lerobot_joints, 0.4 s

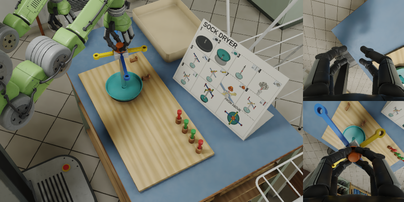R joints -28 5 88 17 125 141 -158, 507 26 281, 0 0 -100, 65 -76 0, 7, tips 19 -12 146, 18 12 147, -18 12 147, -18 -12 147. L joints 30 -25 60 78 119 149 -126, 384 375 153, 0 0 -100, 82 -58 0, 31, tips 19 24 147, 18 -24 147, -18 -24 147, -18 24 147. Torso joints 844. Base. Camera 190 -810 1108, 29 53 -80, 88 -47 0
{"right_j1.pos": -27.6, "right_j2.pos": 4.5, "right_j3.pos": 87.9, "right_j4.pos": 17.1, "right_j5.pos": 125.4, "right_j6.pos": 140.9, "right_j7.pos": -157.7, "right_grip.pos": 6, "right_thumb_x.pos": 18.7, "right_thumb_y.pos": -11.7, "right_thumb_z.pos": 146.5, "right_index_x.pos": 18.4, "right_index_y.pos": 11.8, "right_index_z.pos": 147.1, "right_middle_x.pos": -18.4, "right_middle_y.pos": 12.5, "right_middle_z.pos": 146.9, "right_ring_x.pos": -18.4, "right_ring_y.pos": -12.3, "right_ring_z.pos": 147.0, "left_j1.pos": 30.3, "left_j2.pos": -24.9, "left_j3.pos": 59.7, "left_j4.pos": 78.0, "left_j5.pos": 119.3, "left_j6.pos": 148.6, "left_j7.pos": -126.2, "left_grip.pos": 25, "left_thumb_x.pos": 18.5, "left_thumb_y.pos": 23.7, "left_thumb_z.pos": 146.6, "left_index_x.pos": 18.4, "left_index_y.pos": -23.8, "left_index_z.pos": 146.5, "left_middle_x.pos": -18.4, "left_middle_y.pos": -24.3, "left_middle_z.pos": 146.8, "left_ring_x.pos": -18.4, "left_ring_y.pos": 23.6, "left_ring_z.pos": 146.6, "t1.pos": 844.4, "forward.pos": 0.0, "left.pos": 0.0, "turn_left.pos": 0.0}

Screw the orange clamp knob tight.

{"right_j1.pos": -27.7, "right_j2.pos": 4.8, "right_j3.pos": 81.8, "right_j4.pos": 26.1, "right_j5.pos": 119.8, "right_j6.pos": 148.0, "right_j7.pos": -121.3, "right_grip.pos": 1, "right_thumb_x.pos": 18.2, "right_thumb_y.pos": -8.5, "right_thumb_z.pos": 145.9, "right_index_x.pos": 18.4, "right_index_y.pos": 5.5, "right_index_z.pos": 145.6, "right_middle_x.pos": -18.4, "right_middle_y.pos": 7.8, "right_middle_z.pos": 145.1, "right_ring_x.pos": -18.4, "right_ring_y.pos": -3.6, "right_ring_z.pos": 145.5, "left_j1.pos": 30.3, "left_j2.pos": -24.9, "left_j3.pos": 59.7, "left_j4.pos": 78.0, "left_j5.pos": 119.3, "left_j6.pos": 148.6, "left_j7.pos": -126.2, "left_grip.pos": 25, "left_thumb_x.pos": 18.5, "left_thumb_y.pos": 23.0, "left_thumb_z.pos": 146.6, "left_index_x.pos": 18.4, "left_index_y.pos": -23.3, "left_index_z.pos": 146.5, "left_middle_x.pos": -18.4, "left_middle_y.pos": -24.8, "left_middle_z.pos": 147.6, "left_ring_x.pos": -18.4, "left_ring_y.pos": 24.0, "left_ring_z.pos": 147.4, "t1.pos": 844.4, "forward.pos": 0.0, "left.pos": 0.0, "turn_left.pos": 0.0}
